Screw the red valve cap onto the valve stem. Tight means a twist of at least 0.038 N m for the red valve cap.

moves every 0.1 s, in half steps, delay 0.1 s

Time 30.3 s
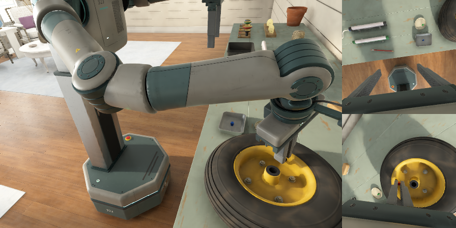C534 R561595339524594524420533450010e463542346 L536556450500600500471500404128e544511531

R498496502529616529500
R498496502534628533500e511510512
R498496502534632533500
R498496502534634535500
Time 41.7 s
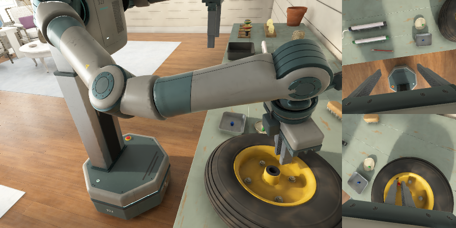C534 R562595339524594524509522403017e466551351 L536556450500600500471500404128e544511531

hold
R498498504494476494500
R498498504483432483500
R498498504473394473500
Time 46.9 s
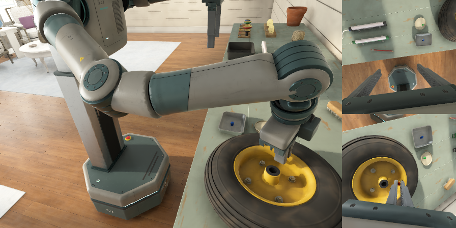C534 R562596339524594524581467547010e465547348 L536556450500600500471500404128e544512531

R498498502536636534500
R498496504536636534500
R498496504536634534500
R498496504534634535500
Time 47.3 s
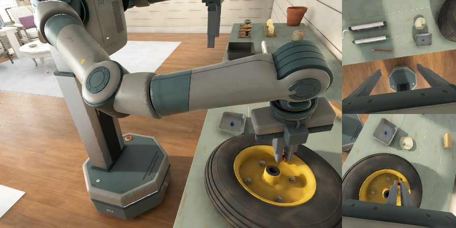C534 R562596339524594524594483471010e465548349 L536556450500600500471500404128e544512531

R498496504534634535500e515512517
R498496502534634535500
R498496502536634534500
R498496502534628533500
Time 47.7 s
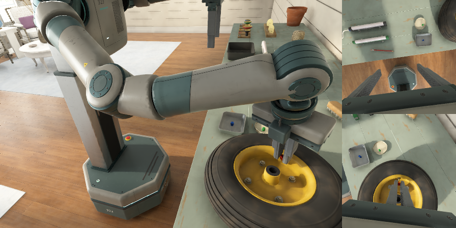C534 R562596339524594524549510413010e466550351 L536556450500600500471500404128e544511531

R498498502523592523500
R498498502513552513500
hold
hold
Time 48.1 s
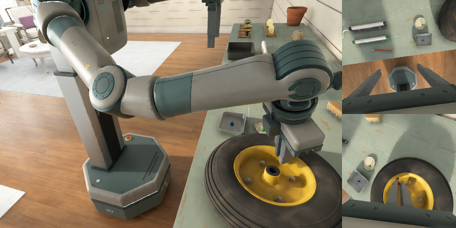C534 R562596339524594524510523403010e467551352 L536556450500600500471500404128e544511531

hold
hold
R496498502500500498507
hold
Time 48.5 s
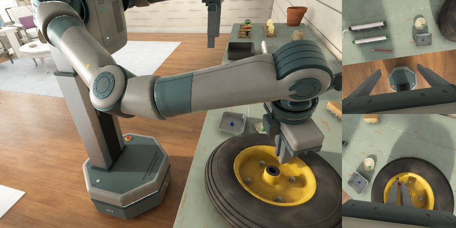C534 R562596339524594524509523403017e467551352 L536556450500600500471500404128e544511531

hold
R498494504
R498494504494476494500
R498496504481432483500
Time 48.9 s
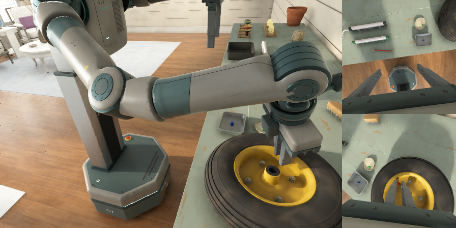C534 R561596339525594524512522403017e466551351 L536556450500600500471500404128e544511531

R498496504473394473500
R498498504466370467500
R498496502464362466500
R498498502462360464500
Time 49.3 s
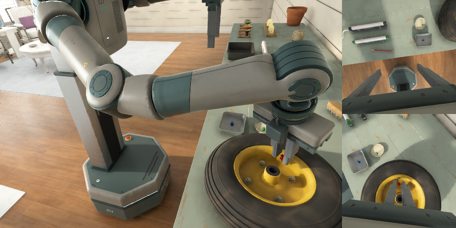C534 R561596339524594525570501429017e466549350 L536556450500600500471500404128e544511531

R498496502462358462500
R498496502462358462500
R498496502462358464500e506492502
R498498504462358464500
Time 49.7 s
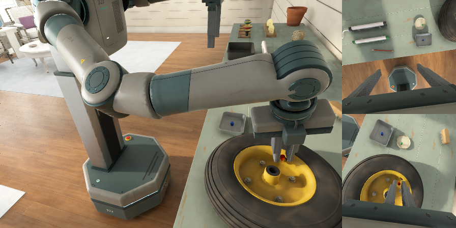C534 R561595339524594524597474503017e465547349 L536556450500600500471500404128e544511531

R498498504462358464500
R498498504464358464500
R498496502464356464500
R498496502462358464500
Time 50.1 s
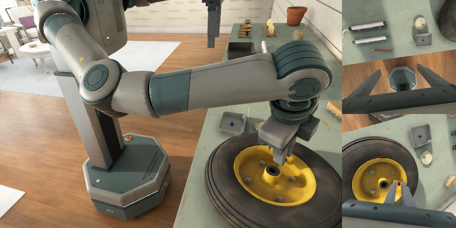C534 R562596339524594524557466575017e464546348 L536556450500600500471500404128e544511531

R498496502462358464500
R498496504462358464500
R498496502464356464500
R498498502464356464500
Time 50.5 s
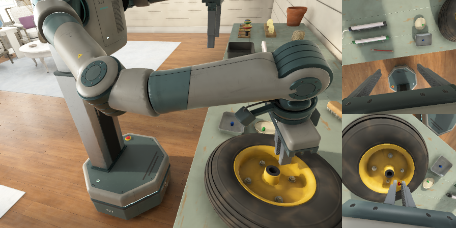C534 R562596339524594524478481596017e464544347 L536556450500600500471500404128e544511531

R498498502464358464500
R498498504462358464500e506498504
R498496504462358464500
R498496504462358464500
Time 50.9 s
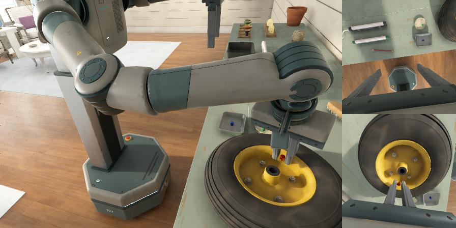C534 R562596339524594524414509550017e463544347 L536556450500600500471500404128e544512531

R498496502464358464500
R498496502464364466500
R496496502469378469500
R496496504475404475500
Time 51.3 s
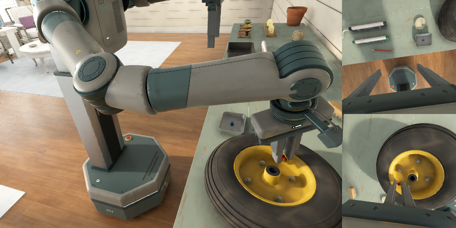C534 R562596339524594524408530474017e463542346 L536556450500600500471500404128e544511531

R496498504485440485500
R498498502492470492491
hold
hold
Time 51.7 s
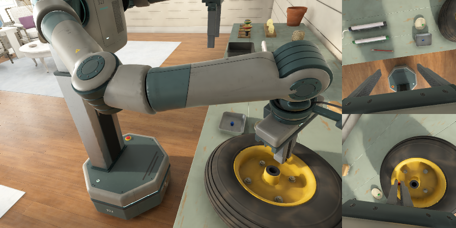C534 R561596339524594524421533449009e463542346 L536556450500600500471500404128e544511531

hold
hold
hold
R498498502510542510500
R498498502521584521500
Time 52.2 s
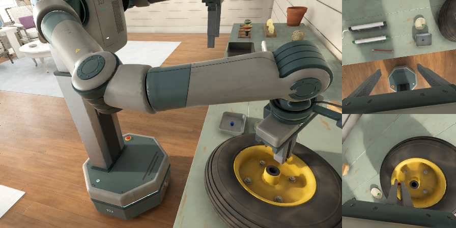C534 R561596339524594524418533453010e463542346 L536556450500600500471500404128e544512531

R498498502529616529500
R498498502534628533500e513510511
R498498502534632535500
R498498502536634534500
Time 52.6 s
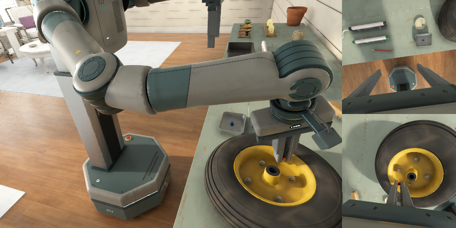C534 R562596339524594524404519521010e463543347 L536556450500600500471500404128e544511531

R496498502534634535500
R496498502534634535500
R496498502534634535500
R496498502534634535500
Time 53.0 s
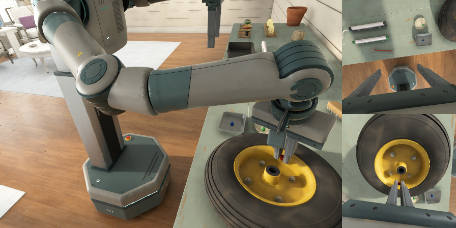C534 R562596339524594524444493583010e464544347 L536556450500600500471500404128e544511531

R496498502534634535500
R496498502534634535500
R496498504536634534500
R496498504536634534500e511510512
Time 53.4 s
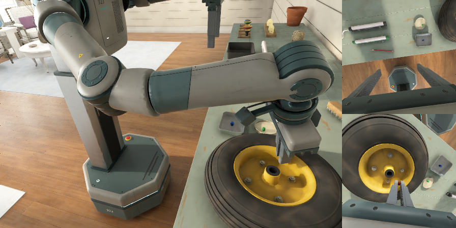C534 R562596339524594524519471594010e464545347 L536556450500600500471500404128e544511531

R496498504534634535500
R496498504534634535500
R496498504534634535500
R496498504536634534500
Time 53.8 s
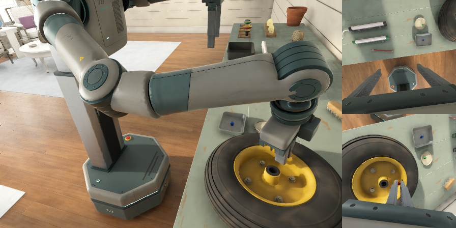C534 R562596339525594524581466547010e464547348 L536556450500600500471500404128e544511531

R496496504536634534500e517512515
R496496504536634534500
R496496504536634534500
R498496504536634534500
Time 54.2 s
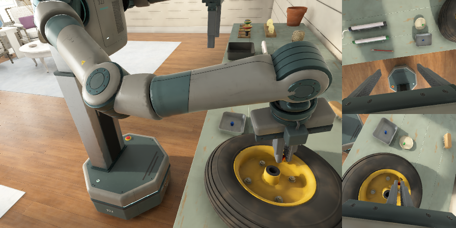C534 R562596339525594524594483471010e465549349 L536556450500600500471500404128e544511531

R498496504536634534500
R498496504536634534500
R498496504536634534500
R498496504534628533500
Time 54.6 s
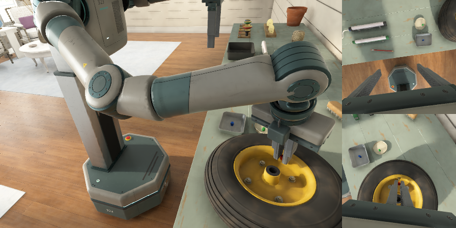C534 R561596339525594524549510413010e466550351 L536556450500600500471500404128e544511531

R498496504523592523500
R498496504513552513500
hold
hold
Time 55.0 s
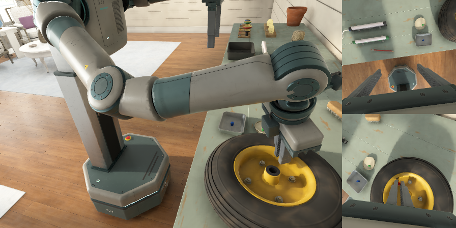C534 R561596339524594524509522403010e466551351 L536556450500600500471500404128e544511531

hold
hold
R498496502500500500507
hold
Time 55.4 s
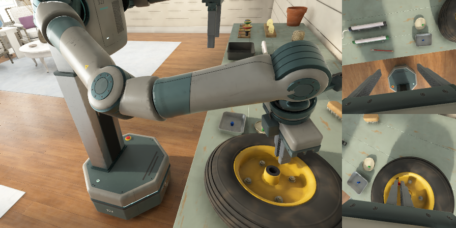C534 R561596339524594524509522403017e466551351 L536556450500600500471500404128e544512531

hold
hold
R498498504494476494500
R498498504483432483500
R498496502473394473500
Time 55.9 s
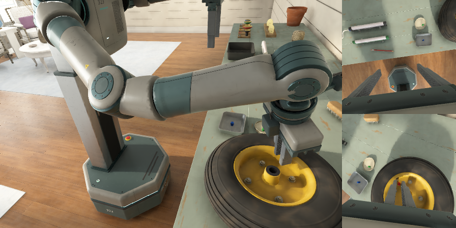C534 R562596339524594524516521403017e466550351 L536556450500600500471500404128e544512531

R498496502466370465500
R498496502464362464500
R498498502462358464500
R498496502462358464500e504492502
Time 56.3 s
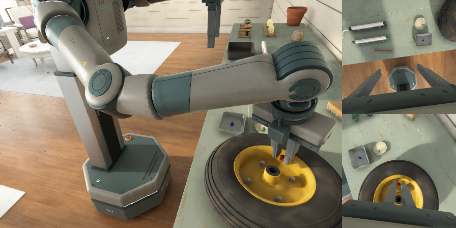C534 R562596339524594524577497436017e465548350 L536556450500600500471500404128e544512531

R498496502462358464500
R498498504464358464500
R498498504464358464500
R498498504462358464500
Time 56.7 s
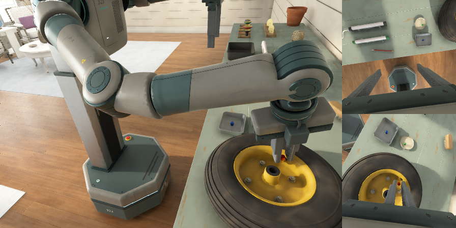C534 R562596339524594524595472513017e465547349 L536556450500600500471500404128e544511531

R498496502462358462500
R498496502462358462500
R498496502462358464500
R498496502462356464500
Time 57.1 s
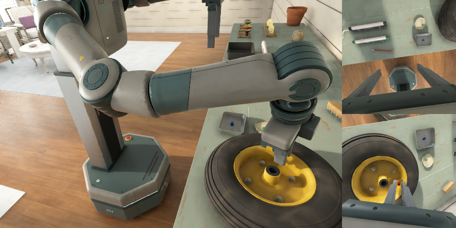C534 R562596339524594524548467581017e464546348 L536556450500600500471500404128e544511531

R498496504462356464500
R498496502464358464500
R498498504464358464500e508496504
R498496502464358464500
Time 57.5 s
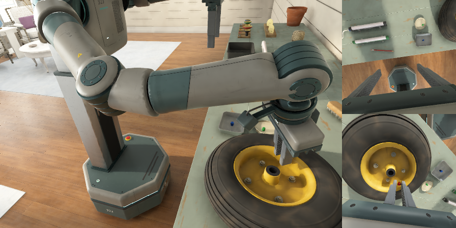C534 R562596339524594524468484593017e463544347 L536556450500600500471500404128e544511531

R498498504462358464500
R498496504462358464500
R498496504462358464500
R498496502462356464500
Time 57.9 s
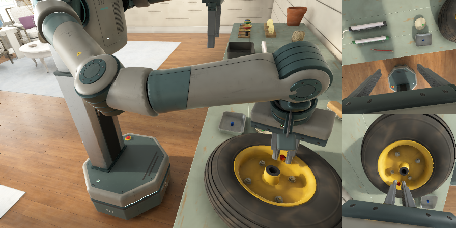C534 R562596339524594524410513541017e463543346 L536556450500600500471500404128e544512531

R498498502464364466500
R498498502469378469500
R496498502475406475500
R496496502485440485500
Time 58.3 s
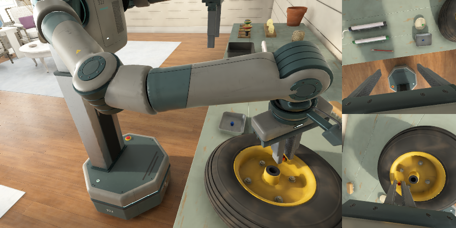C534 R562596339524594524411532467017e463542346 L536556450500600500471500404128e544512531

R496496502492470492491
hold
hold
hold
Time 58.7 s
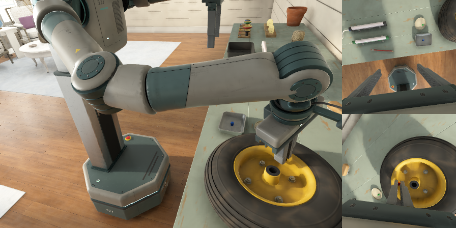C534 R562596339524594524421534449010e463542346 L536556450500600500471500404128e544512531

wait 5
R496498504
hold
hold
hold
R496498504511540512500
R496498504523582521500
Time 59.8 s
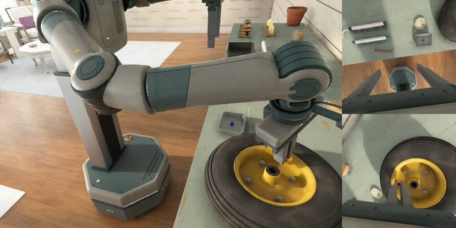C534 R562596339525594524420534450010e463542346 L536556450500600500471500404128e544512531

R496498504531616531500e513510513
R496498504534630533500
R496498504536634534500
R496498504536634534500
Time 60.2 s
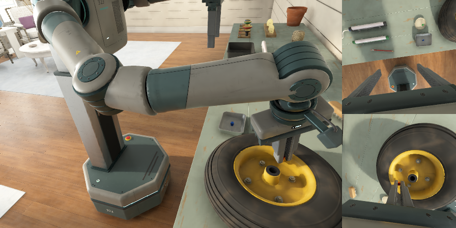C534 R562596339525594524403523511010e463543346 L536556450500600500471500404128e544511531

R496498504536634534500
R496498504536636536500
R496498504536636536500
R496498504536636534500
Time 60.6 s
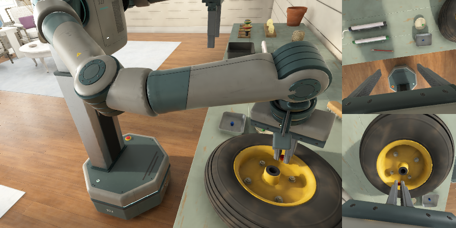C534 R562596339525594524436497577010e463544347 L536556450500600500471500404128e544511531

R496498504536636534500
R496498504536636534500
R496498504536634536500e513510515
R496498504536634536500
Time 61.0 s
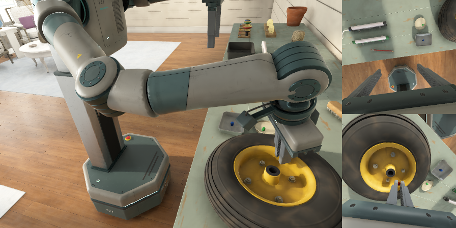C534 R562596339525594524509473596010e463545347 L536556450500600500471500404128e544511531

R496498504536634534500
R496498504536636534500
R496498504536636534500
R496498504536636536500
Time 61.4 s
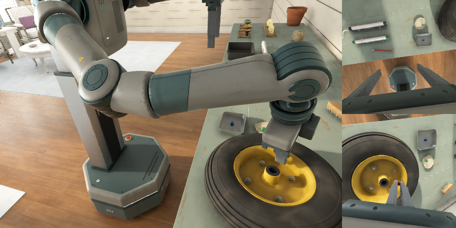C534 R562596339525594524575465556010e464547348 L536556450500600500471500404128e544511531

R496498504536634536500
R496498504536634536500
R496498504536634534500e515510513
R496498504536636534500
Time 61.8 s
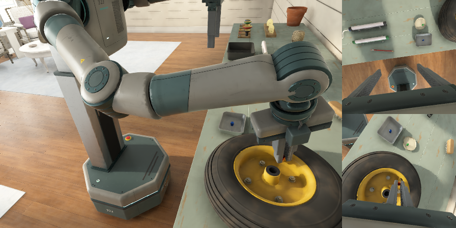C534 R562596339524594524596480481010e465548349 L536556450500600500471500404128e544511531

R496498504536634534500
R496498504536634536500
R496498504536634536500
R496498504534628535500
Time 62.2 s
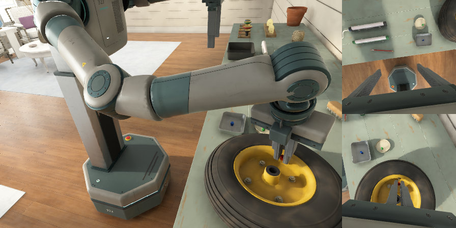C534 R562596339525594524557506418010e465550350 L536556450500600500471500404128e544511531

R496498504523592525500
hold
R498498504506520506500
R498498504502506502500
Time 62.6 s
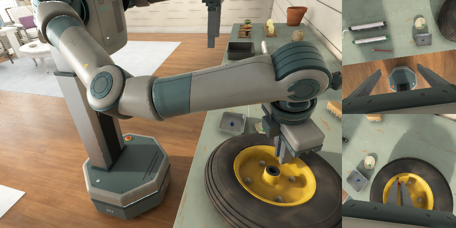C534 R562596339524594524511522403010e466551351 L536556450500600500471500404128e544511531

hold
hold
hold
R496498504500500500507
hold
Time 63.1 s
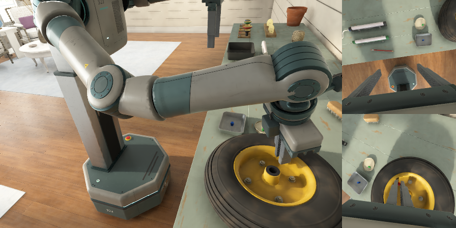C534 R562596339524594524509523403017e466551351 L536556450500600500471500404128e544511531

hold
hold
R498496502494476494500
R500496502481432483500e508496506
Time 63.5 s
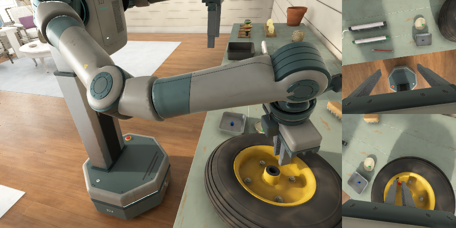C534 R561596340524594525511522403017e466551351 L536556450500600500471500404128e544511531

R500496502471394471500
R498496504466370465500
R498496502464362466500
R498496502462358464500
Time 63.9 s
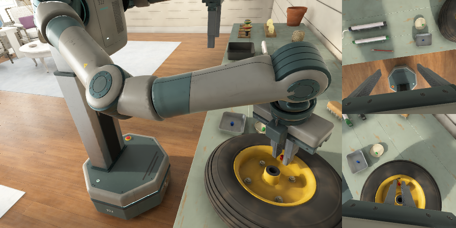C534 R562596340524594524570500429017e465550350 L536556450500600500471500404128e544512531

R498496502462358464500
R498496502462358464500
R498496502462358464500
R496498504464358464500
